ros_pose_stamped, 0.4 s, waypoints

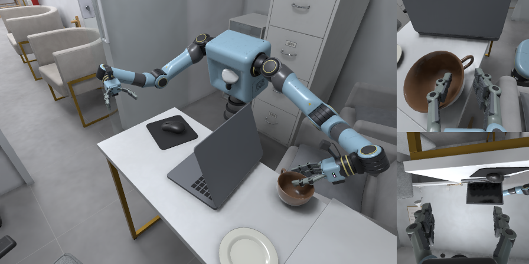R 715 -111 904, 14 96 -25, -99 15 1, 104. L 490 631 847, 42 -66 -62, -90 -38 -20, 46. Camera 1110 785 1484, -54 -56 -63, -73 69 1
right_pose: {position: {x: 0.7153, y: -0.1109, z: 0.9038}, orientation: {x: -0.514, y: 0.600, z: 0.402, w: 0.463}}
right_gripper: {position: 0.1040}
left_pose: {position: {x: 0.4900, y: 0.6306, z: 0.8467}, orientation: {x: 0.726, y: -0.532, z: 0.406, w: 0.160}}
left_gripper: {position: 0.0456}

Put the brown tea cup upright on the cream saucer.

right_pose: {position: {x: 0.7153, y: -0.1110, z: 0.9039}, orientation: {x: -0.515, y: 0.599, z: 0.401, w: 0.464}}
left_pose: {position: {x: 0.4899, y: 0.6308, z: 0.8457}, orientation: {x: 0.726, y: -0.532, z: 0.405, w: 0.159}}
left_gripper: {position: 0.0056}
